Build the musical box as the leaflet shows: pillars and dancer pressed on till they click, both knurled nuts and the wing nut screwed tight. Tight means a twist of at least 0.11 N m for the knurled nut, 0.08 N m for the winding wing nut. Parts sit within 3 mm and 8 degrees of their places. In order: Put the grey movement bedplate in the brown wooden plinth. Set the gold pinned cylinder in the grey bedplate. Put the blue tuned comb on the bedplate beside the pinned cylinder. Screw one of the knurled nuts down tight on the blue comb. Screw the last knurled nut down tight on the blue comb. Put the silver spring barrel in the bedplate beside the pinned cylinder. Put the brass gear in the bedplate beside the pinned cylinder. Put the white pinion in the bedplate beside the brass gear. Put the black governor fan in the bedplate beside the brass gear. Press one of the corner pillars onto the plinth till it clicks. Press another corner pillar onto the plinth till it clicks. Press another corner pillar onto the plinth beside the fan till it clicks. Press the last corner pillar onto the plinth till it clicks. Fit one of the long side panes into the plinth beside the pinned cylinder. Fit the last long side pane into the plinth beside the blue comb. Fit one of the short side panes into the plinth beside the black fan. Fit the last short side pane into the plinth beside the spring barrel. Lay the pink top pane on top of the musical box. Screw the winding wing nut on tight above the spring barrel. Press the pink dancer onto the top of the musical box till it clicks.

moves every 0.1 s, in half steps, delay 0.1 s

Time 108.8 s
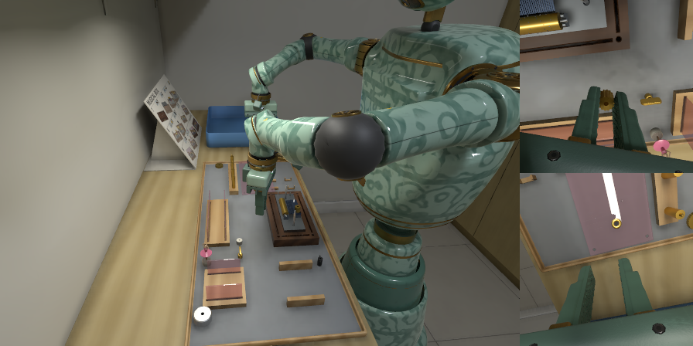C529 R507607508500600500401500490027e552535562 L510614408499600500477499403015e536539344

L573498583
L570500579
L561508566
L549516554
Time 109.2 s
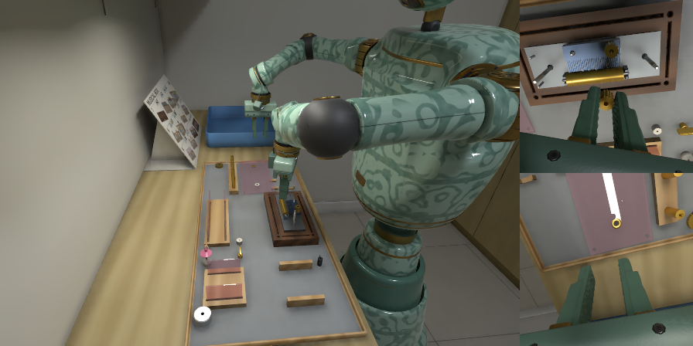C529 R507607508500600500401500490027e552535562 L525614425499600500477499403015e531538357

L530524533
L513524515
L504516504
L502506501502500501500
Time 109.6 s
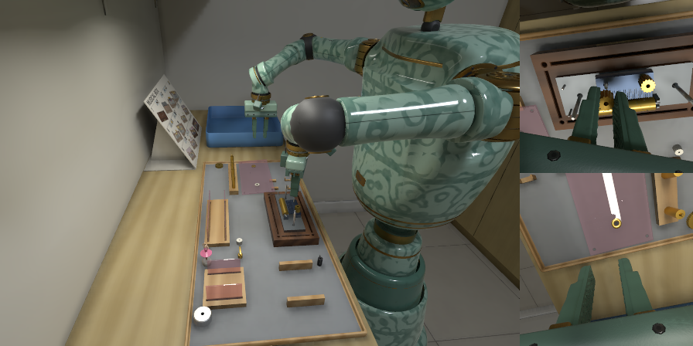C529 R507607508500600500401500490027e552535562 L532619433500600500477500403015e530541365

hold
hold
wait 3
L501500498
L504502497
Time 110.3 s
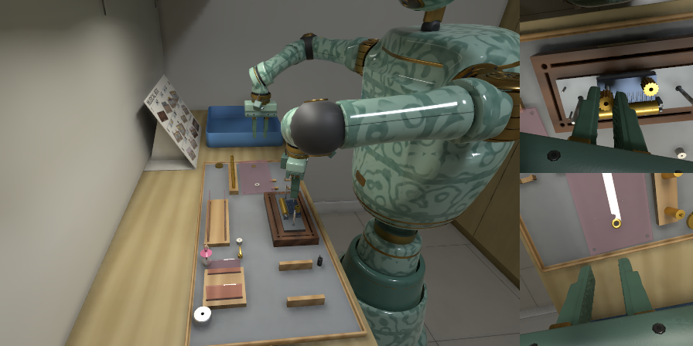C529 R507607508500600500401500490027e552535562 L533620434500600501477500403015e530542365

L504504497
L502506496
L501508498
L502508501
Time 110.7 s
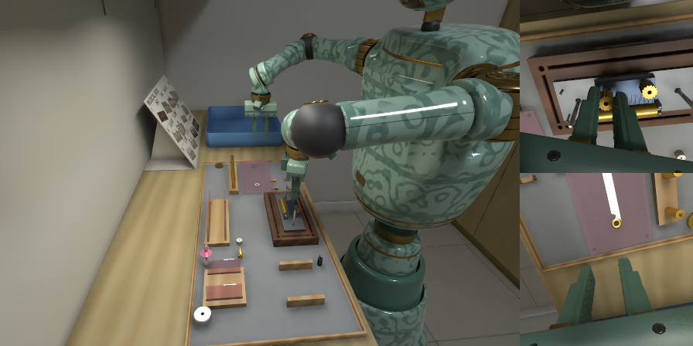C529 R507607508500600500401500490027e552535562 L533621433500600500477500403015e530542365

L502508501
L502508501
L500506500
L500506500
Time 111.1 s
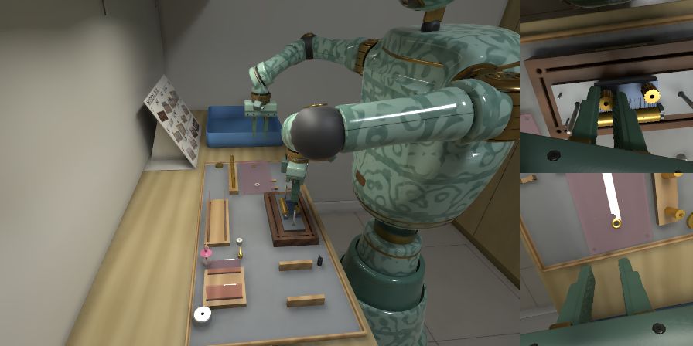C529 R507607508500600500401500490027e552535562 L533623433500600500477500403015e530544365

L501506498
L500500500
hold
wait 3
L500500500500508500500
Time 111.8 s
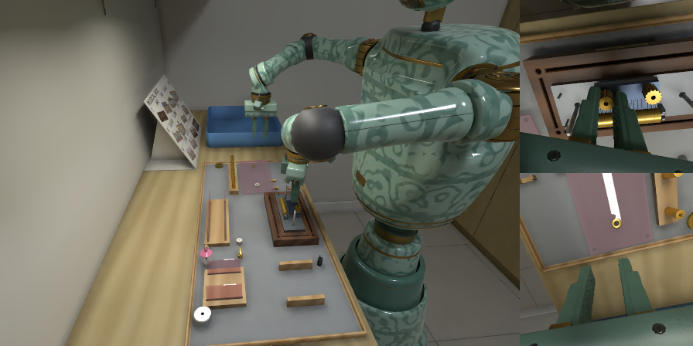C529 R507607508500600500401500490027e552535562 L533623433500600500477500403015e530544365

L500500500500546500500
L500500500500586500500
L502500501500604500500
L502500501500608500500
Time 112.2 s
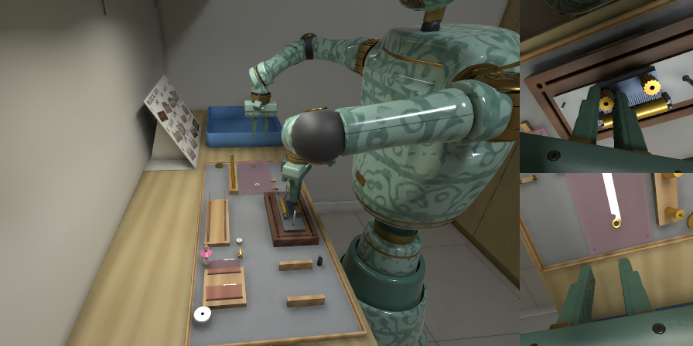C529 R507607508500600500401500490027e552535562 L533623433500600500446500416015e531546365

L502500501500610500500
L502500501500610500500
L502500501500610500500
L504500502500610500500e505524494
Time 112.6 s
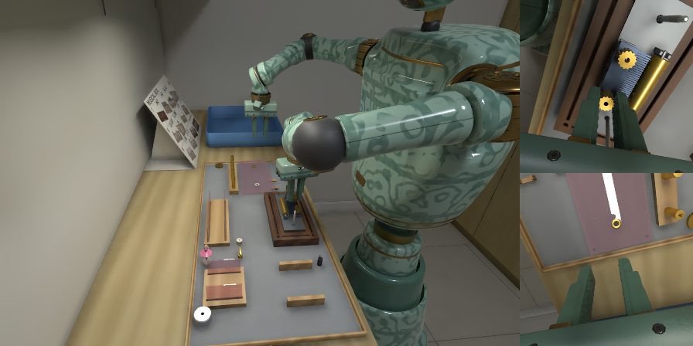C529 R507607508500600500401500490027e552535562 L533623433500600500402500481015e531549364

L504500502500608500500
L504500502501610498500
L504500502501610498500
L506500501503608499500
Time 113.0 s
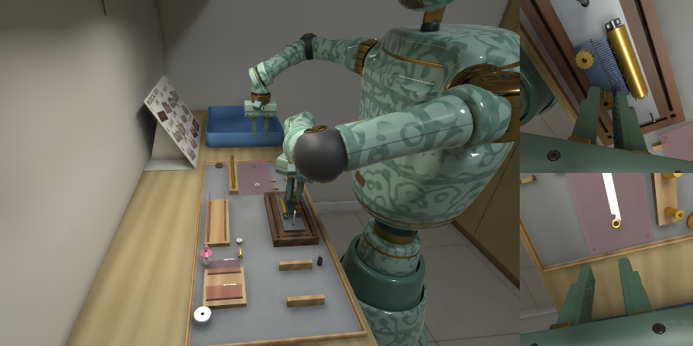C529 R507607508500600500401500490027e552535563 L532623433499600500420500559015e532553363

L506500501501610498500
L506500501500608500500
L506500501500610500500
L506500501501610498500e509522496
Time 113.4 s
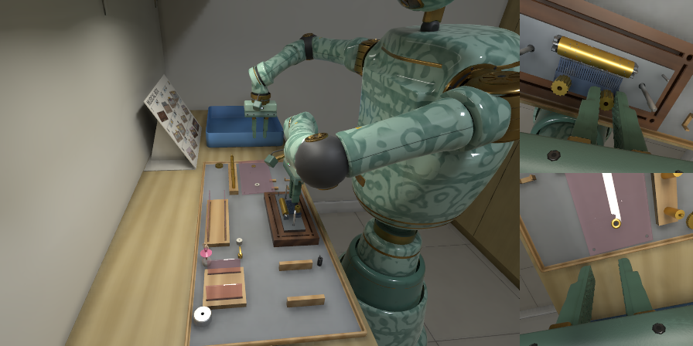C529 R507607508500600500401500490027e552535563 L532624433499600500487500599015e533556362

L505500498501610498500
L505500498500610500500
L505500498500610500500
L505500498498602499500
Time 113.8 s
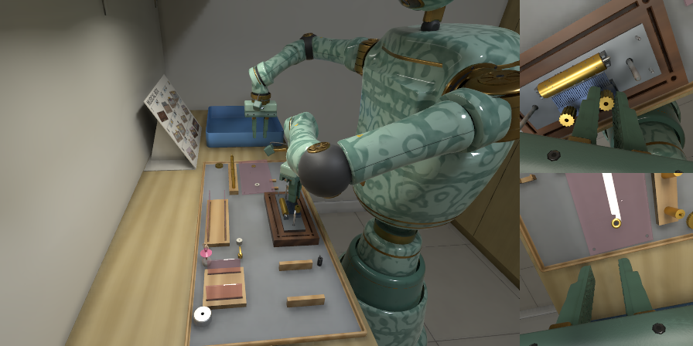C529 R507607509500600500401500490027e552535562 L532624433499600501564500577015e535560361

L505500498498564499500
L504500497501524498500
hold
L504500497498500499500
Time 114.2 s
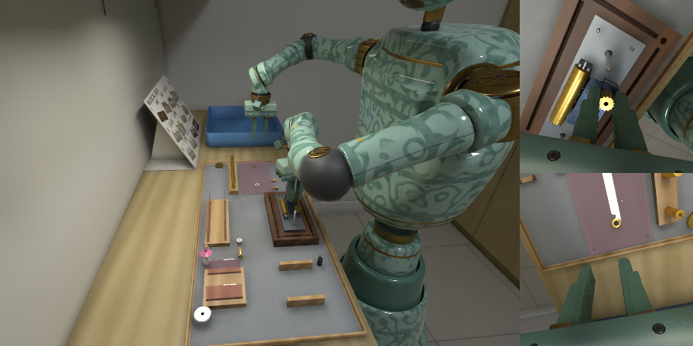C529 R507607508500600500401500490027e552535562 L533624433499600501593500537015e536561361

hold
hold
L501498498500500500500
hold
hold
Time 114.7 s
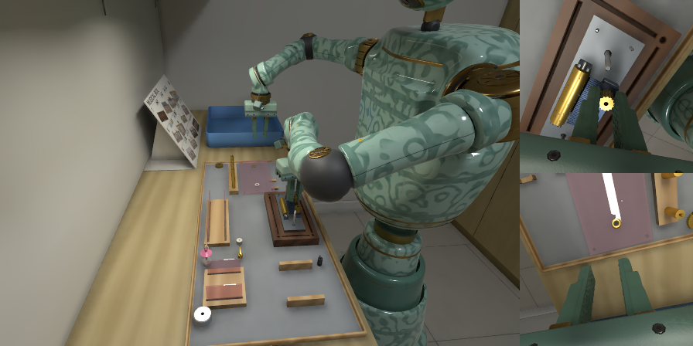C529 R507607508500600500401500490027e552535562 L533624433499600501593500536015e536561361

hold
L500500500500500500500
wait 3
L501500498500500500510
L501500498500500500509
hold
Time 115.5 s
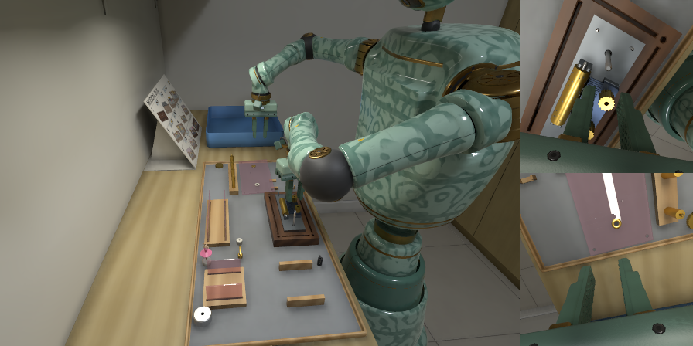C529 R507607508500600500401500490027e552535562 L532624433499600501593500536025e536561361

L502498501500468500500
L503498499500422500500
L503498499500394500500
L503500499501386498500
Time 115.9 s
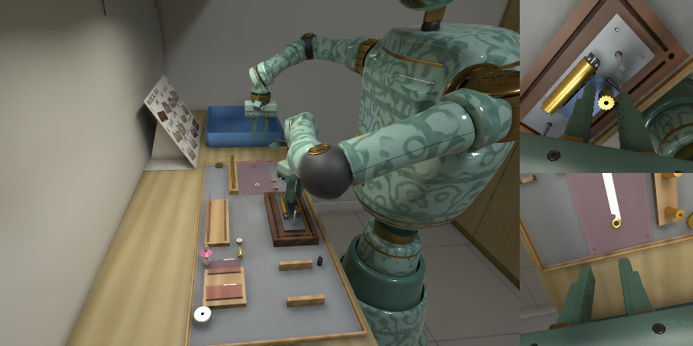C529 R507607508500600500401500490027e552535562 L533624433499600501573500568024e535560361

L503500499501388498500
L500498500498386499500
L502498501498386499500e496488504
L502498501500386500500
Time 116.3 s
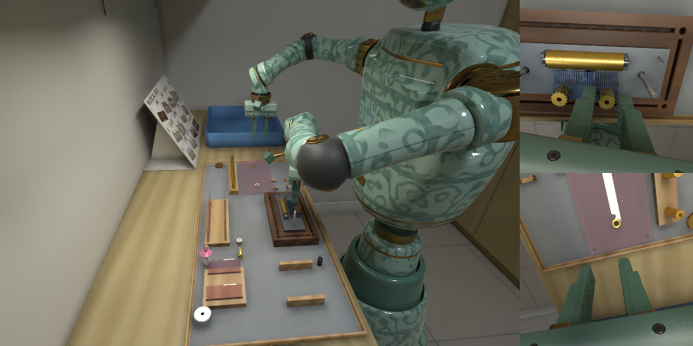C529 R507607508500600500401500490027e552535562 L533623433500600501497499600024e534556362

L501500498500384500500
L500500500500384500500
L500500500501386498500
L500498500500386500500
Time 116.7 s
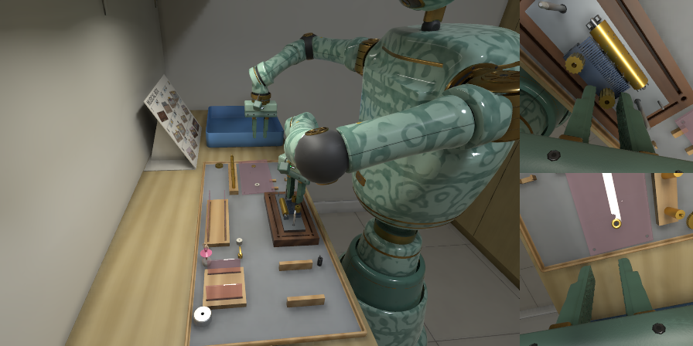C529 R507607508500600500401500490027e552535562 L533624433499600501422499562024e533553362

L501498498500388500500
L503500499500386500500e496490503
L500500500500386500500
L502498501501388498500
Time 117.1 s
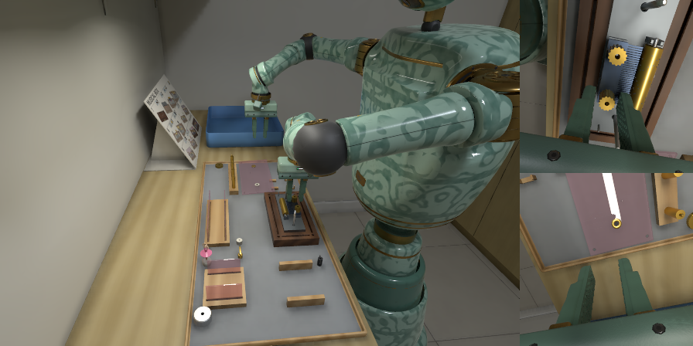C529 R507607508500600500401500490027e552535562 L533624433499600501402499482024e532550363

L500498500501386498500
L500498500500386500500
L500500500500384500500
L503500499500386500500
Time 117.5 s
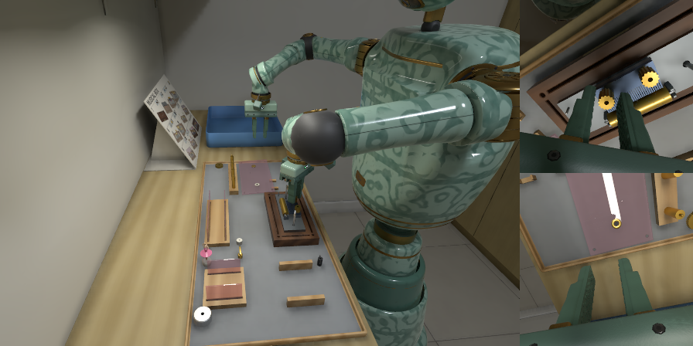C529 R507607508500600500401500490027e552535562 L533624433499600500449500414024e531546365

L503498499501386498500e498488504
L500498500500386500483
L500500500500414500500
L500500500500462500500
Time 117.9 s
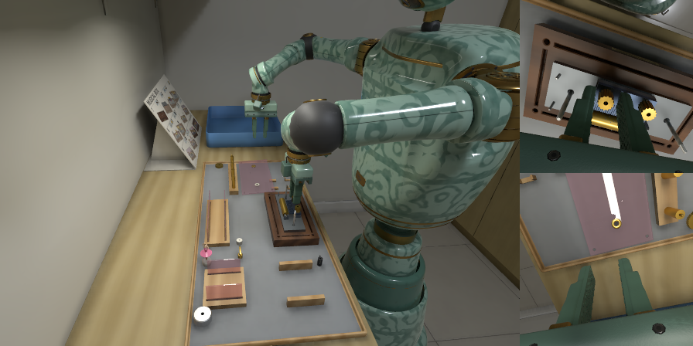C529 R507607508500600500401500490027e552535562 L533624433499600500529500404015e530542366

hold
hold
L501500498500530500500
L501498498500576500500
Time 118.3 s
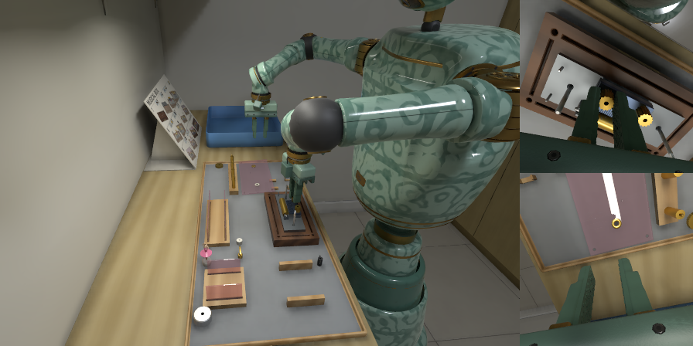C529 R507607508500600500401500490027e552535562 L533624433499600500535500406015e530541367

L501500498500604500500
L500500500500614500500
L500500500500614500500
L500500500500614500500
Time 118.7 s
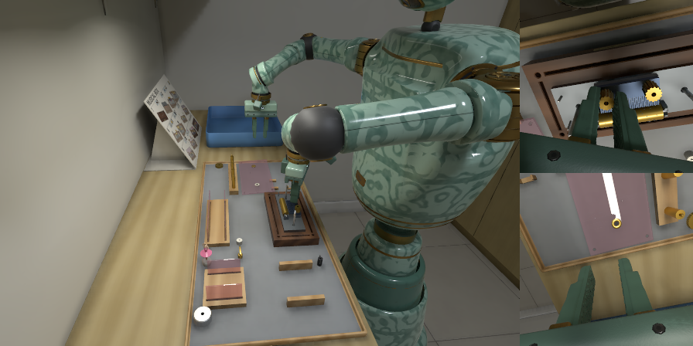C529 R507607508500600500401500490027e552535562 L533624433499600500460500408015e530544365

L502500501500614500500e505524489
L502500501500612500500
L502500501500614500500
L502500501500614500500
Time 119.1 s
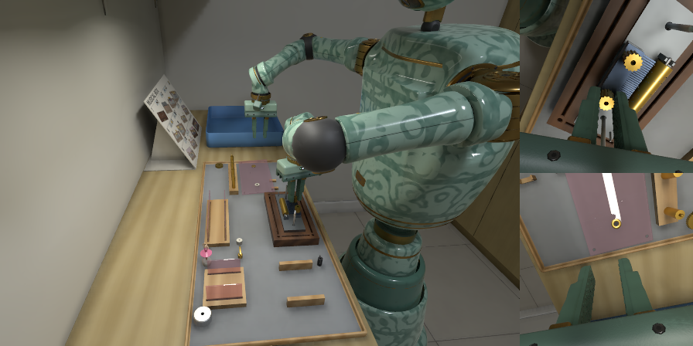C529 R507607508500600500401500490027e552535562 L533624433499600501405499470015e531548364

L502500501500614500500
L502500501500614500500
L504500502500614500500
L504498502502614501500
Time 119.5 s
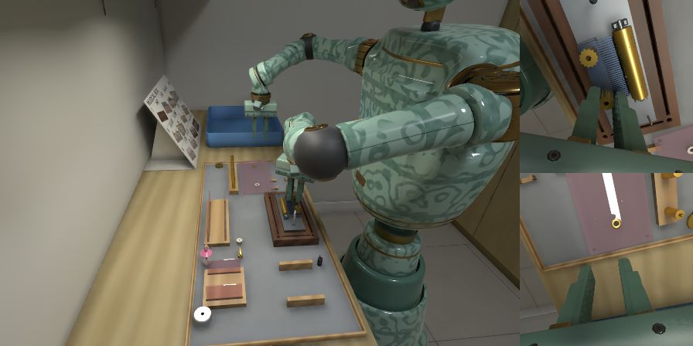C529 R507607508500600500401500490027e552535562 L533624433500600501415499553015e532552363

L504500502502614501500
L504500500500612500500e506522496
L504500500500614500500
L504498500500614500500
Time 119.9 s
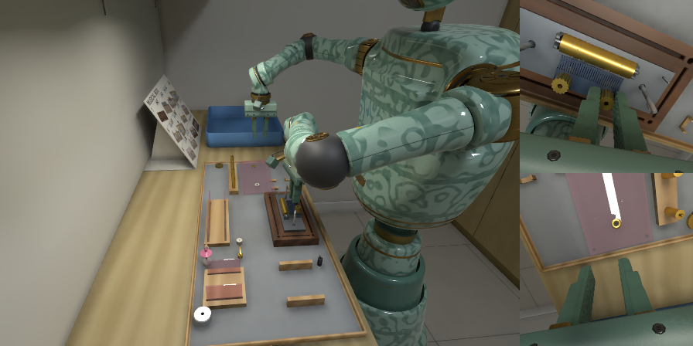C529 R507607508500600500401500490027e552535562 L533624433500600501484499599015e533555362

L504500500500614500500
L503500499500614500500
L503500499500616500500
L503500499500612500500
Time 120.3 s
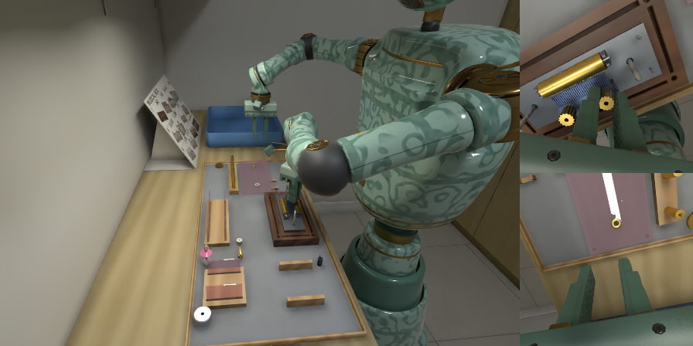C529 R507607508500600500401500490027e552535563 L533624433500600500564500577015e534558362

L503498499500584500500
L503498499500538500500
hold
hold
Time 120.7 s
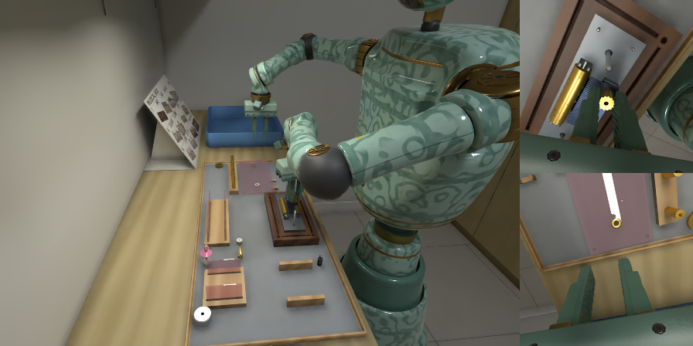C529 R507607508500600500401500490027e552535562 L533624433500600500593500538015e535561362

L503498499500500500510
L503498499500500500509
hold
L501500498
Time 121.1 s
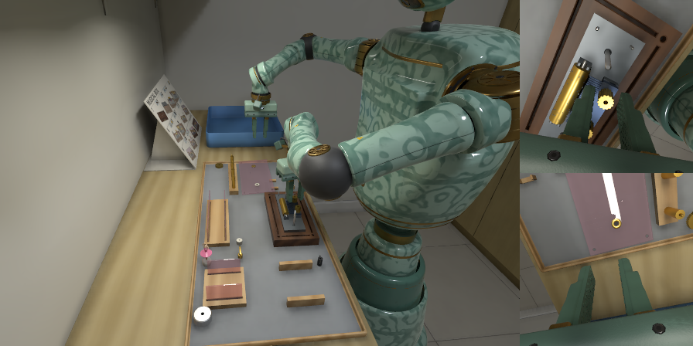C529 R507607508500600500401500490027e552535562 L533624433500600500593500537024e535560361

L500500500500488500500
L500500500500446500500e500498500
L502500501500406500500
L503500499500390500500
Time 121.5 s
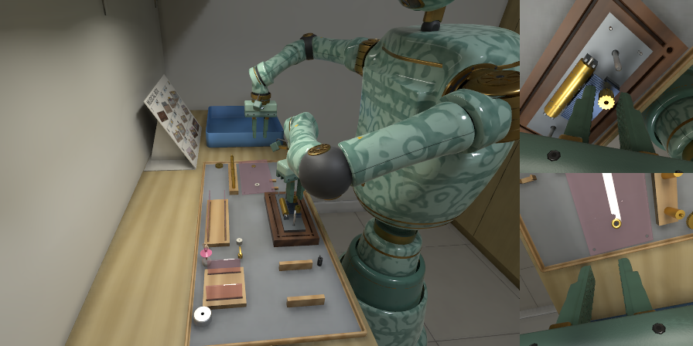C529 R507607508500600500401500490027e552535562 L533624433500600501579500561024e535560361

L501498498499388502500
L500498500500386500500
L500500500500386500500
L500498500498386499500e496488504
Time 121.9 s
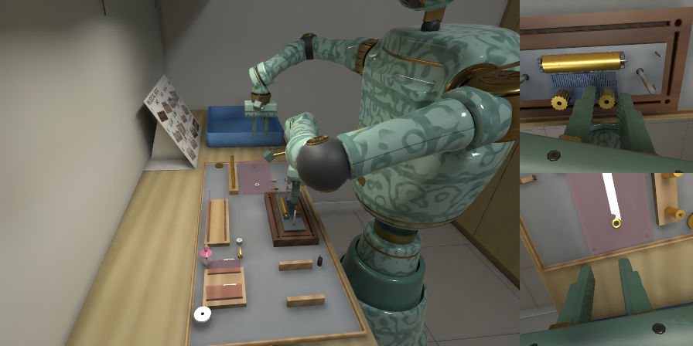C529 R507607508500600500401500490027e552535562 L533624433499600501507499600024e534557362

L500498500498386499500
L500498500500384500500
L501500498500386500500
L503500499500386500500
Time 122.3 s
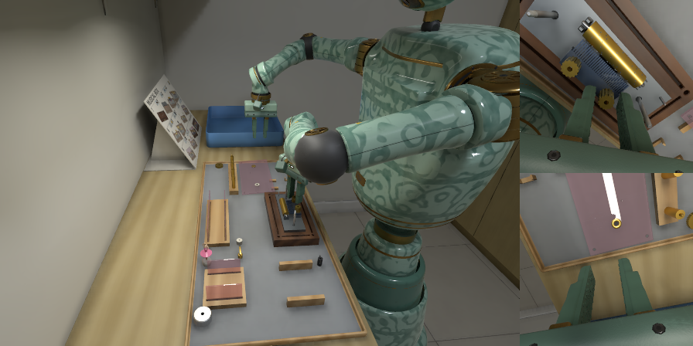C529 R507607508500600500401500490027e552535562 L533624433500600500429499571024e533553363

L502498501500386500500
L502498501500386500500
L500500500498386499500e497488505
L500500500498386499500
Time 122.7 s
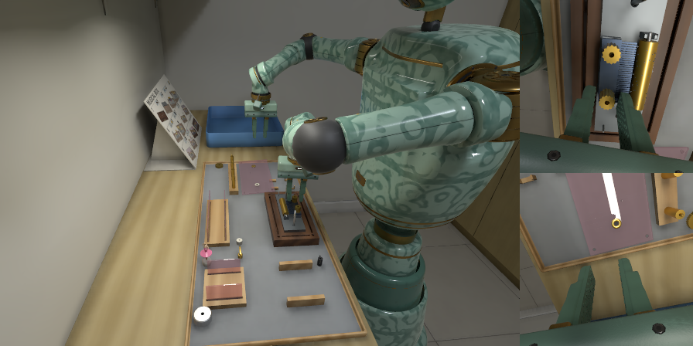C529 R507607508500600500401500490027e552535562 L533624433499600500400499492024e531549364

L501500498500388500500
L501498498500386500500
L500498500500386500500
L500498500500388500500
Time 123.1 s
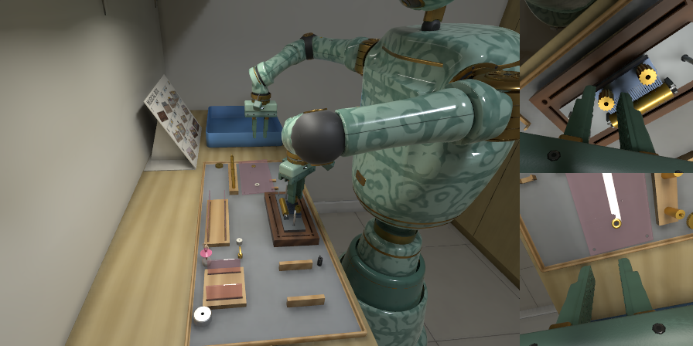C529 R507607508500600500401500490027e552535562 L533624433500600500440500420024e531546365

L502500501500384500500e497486505
L502500501500386500500
L500498500500398500483
L501498498500438500500
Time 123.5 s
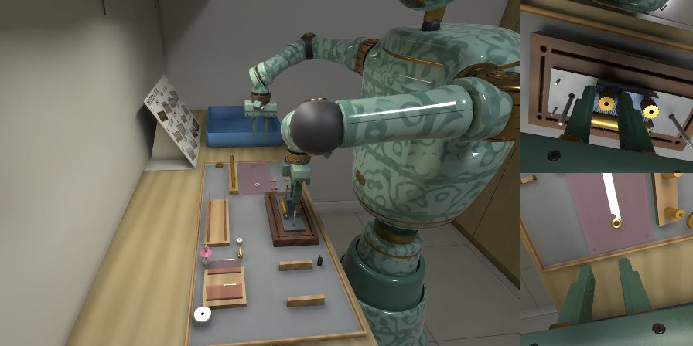C529 R507607508500600500401500490027e552535562 L533624433500600500521500402024e530542366

hold
hold
L503500499500512500500
L503500499500552500500
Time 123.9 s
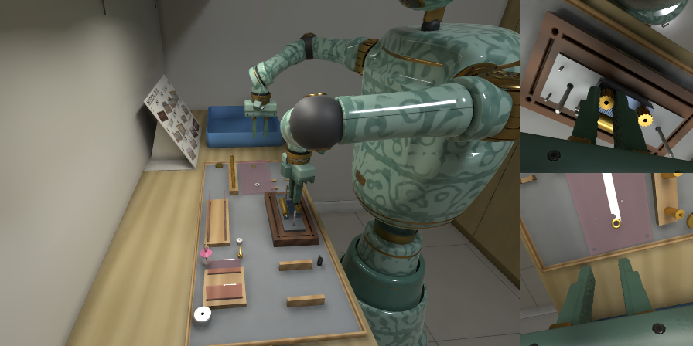C529 R507607508500600500401500490027e552535562 L533624433500600500537500407015e530540367

L503500499500594500500
L503500499500612500500
L503500499500616500500e504524491
L503500499500616500500
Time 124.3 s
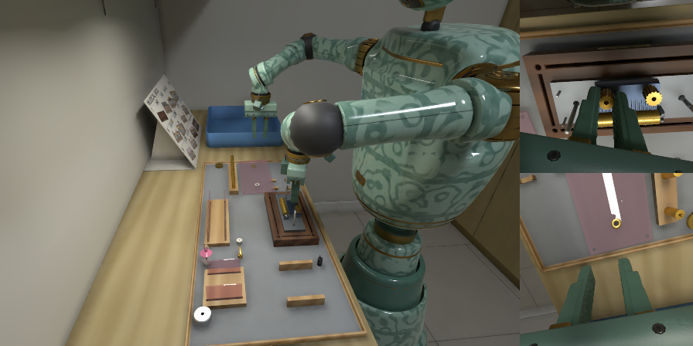C529 R507607508500600500401500490027e552535562 L533624433500600500471500404015e530543366

L503500499500616500500
L503500499501616498500
L503500499501614498500
L503500499500614500500
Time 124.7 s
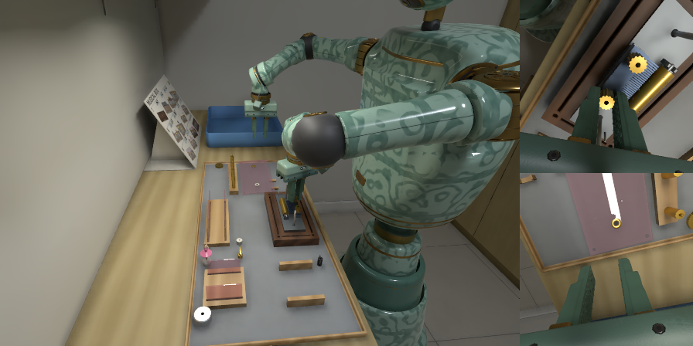C529 R507607508500600500401500490027e552535562 L533624433500600500409500459015e531547365

L503500499500616500500e505524494
L503500499500618500500
L502500501500616500500
L502500501500614500500
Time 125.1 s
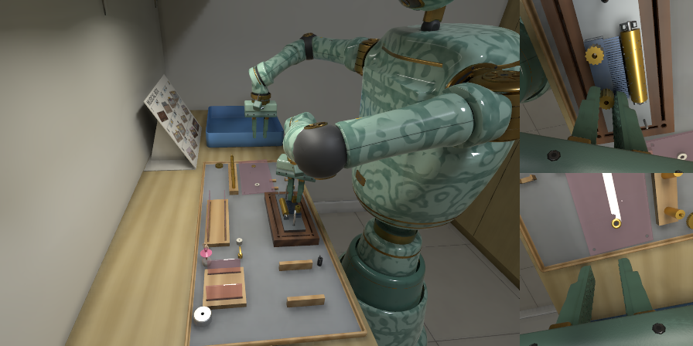C529 R507607508500600500401500490027e552535562 L533624433499600500410499543015e532551363

L502500501501614498500
L503500499501614498500
L503500499500614500500
L503500499500614500500
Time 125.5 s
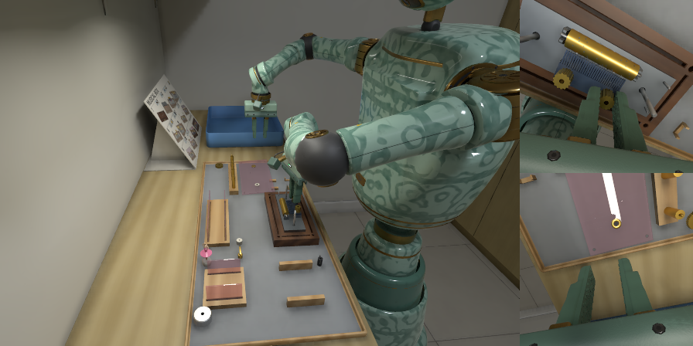C529 R507607508500600500401500490027e552535562 L533624433500600500474500596015e533554363

L503500499500614500500e507524495
L502500501500612500500
L502500501501614498500
L502500501501616498500
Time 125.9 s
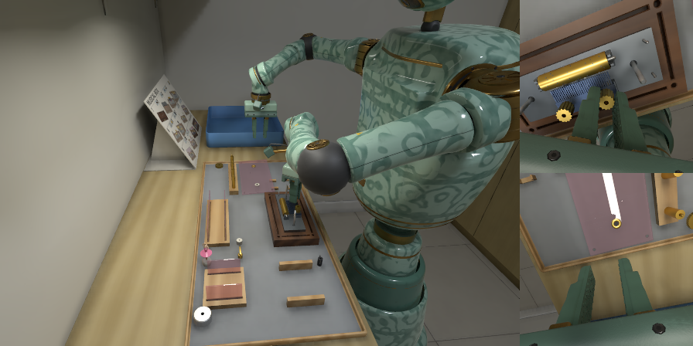C529 R507607508500600500401500490027e552535562 L533624433499600500555500583015e534558362

L503500499500604500500
L503500499500562500500
L503500499500520500500
hold
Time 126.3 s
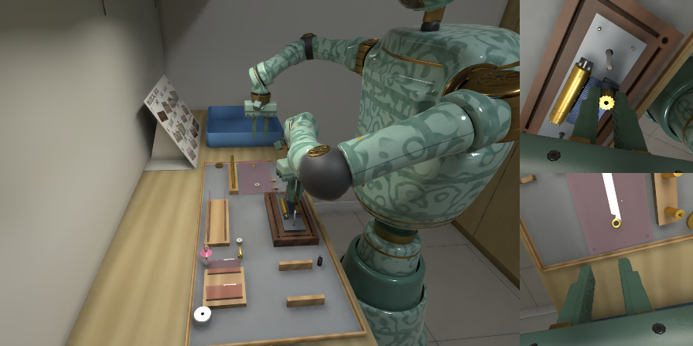C529 R507607508500600500401500490027e552535562 L533624433499600500593501538015e535561361

hold
L502500501500500500510
L502500501500500500509
hold
hold
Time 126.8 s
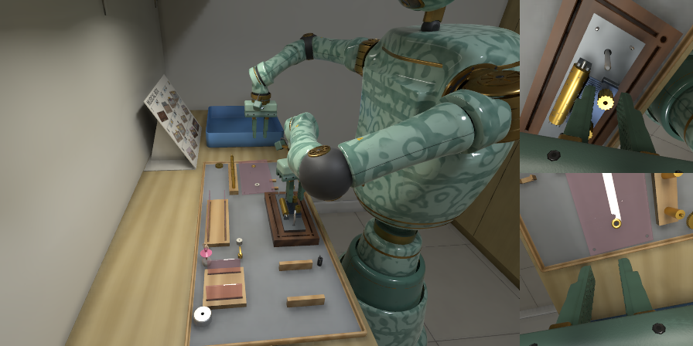C529 R507607508500600500401500490027e552535562 L533624433499600500593500537024e535561362

L501498498500488500500
L501498498500448500500
L500498500500406500500
L500500500500388500500e497490501
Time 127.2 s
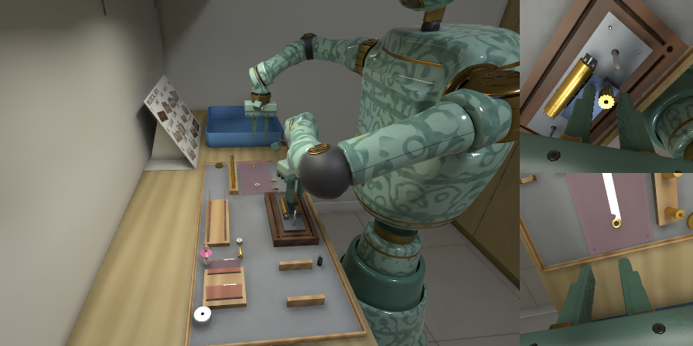C529 R507607508500600500401500490027e552535562 L533624433500600500580500560024e535560361

L500500500500388500500
L500500500502386501500
L500498500500386500500
L501498498500386500500
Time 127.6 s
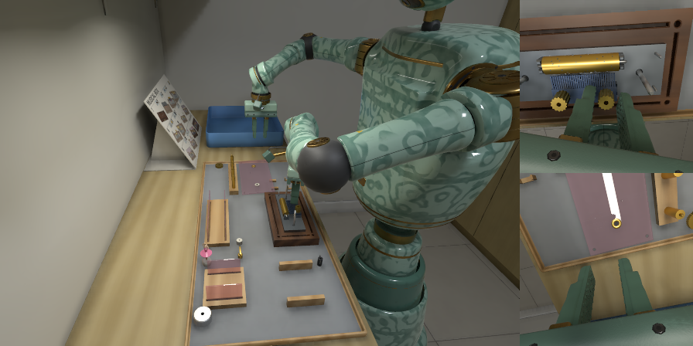C529 R507607508500600500401500490027e552535562 L533624433499600501507499600024e534557362

L500498500500386500500
L502500501500386500500
L500500500500386500500e496488504
L501500498498386499500
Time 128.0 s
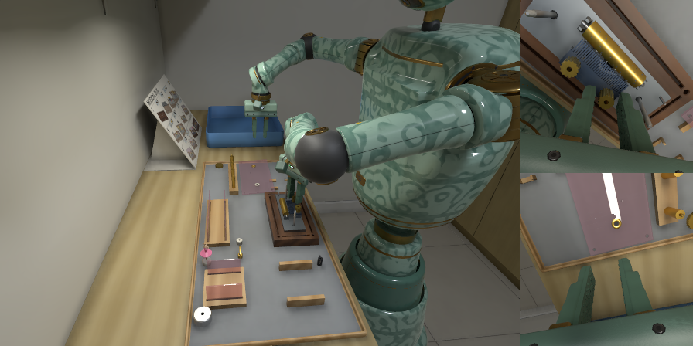C529 R507607508500600500401500490027e552535562 L533624433499600501429499571024e533553363

L501498498500386500500
L502498501500386500500
L502498501500386500500
L500498500500386500500e497488505
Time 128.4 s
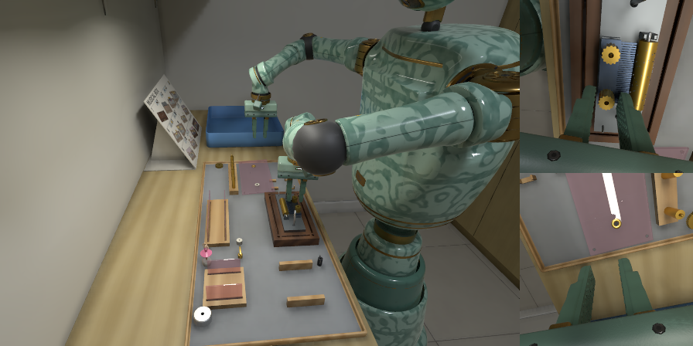C529 R507607508500600500401500490027e552535562 L533624433499600500400499493024e532550364

L501500498500386500500
L501500498500386500500
L502498501500386500500
L502498501500388500500
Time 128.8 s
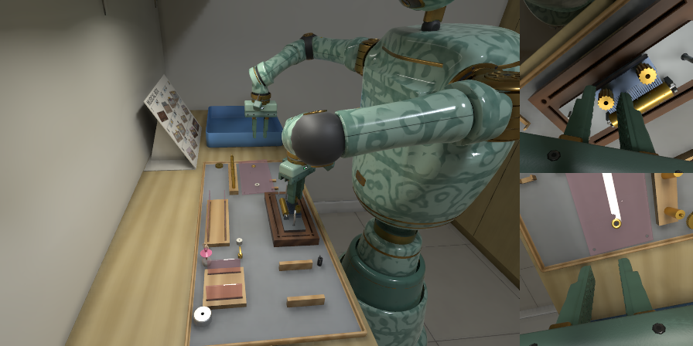C529 R507607508500600500401500490027e552535562 L533624433499600500440499420024e531546365

L500500500500386500500
L500500500500386500500
L500498500502396501483e499490502
L501498498502438501500
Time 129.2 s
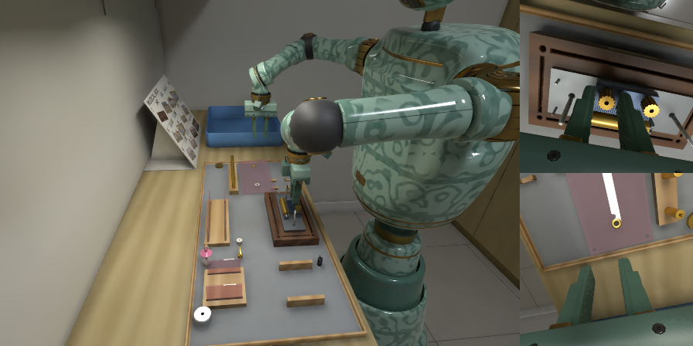C529 R507607508500600500401500490027e552535562 L533624433500600500520500402023e530542367

L503500499500478500500
hold
L503500499500512500500
L503500499500554500500
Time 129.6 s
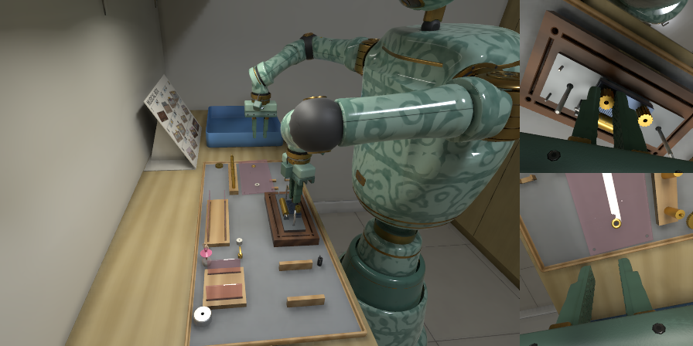C529 R507607508500600500401500490027e552535562 L533624433499600500537500407015e530541367

L503500499500594500500
L501500498500612500500
L501500498500616500500
L501500498498616499500
